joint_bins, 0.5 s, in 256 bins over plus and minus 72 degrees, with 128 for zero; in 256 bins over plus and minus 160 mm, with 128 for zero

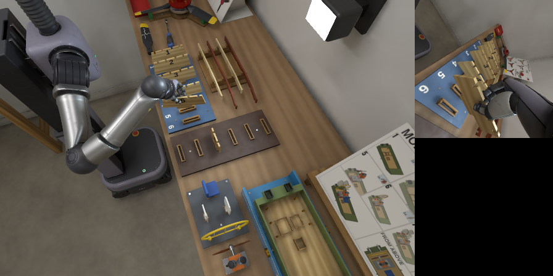R joints 149 105 49 126 -76 -77 -59, 383 -273 140, 33 -15 -93, 21 97 -8, 1, tips 13 33 104, 17 47 103, 4 46 101, -10 55 102. Torso joints 767. Base. Camera 333 -822 843, 12 46 -88, 95 -32 -4

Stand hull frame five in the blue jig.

123 112 111 123 138 146 105 0 128 128 128 128 128 128 128 128 128 128 128 128 128 128 128 128
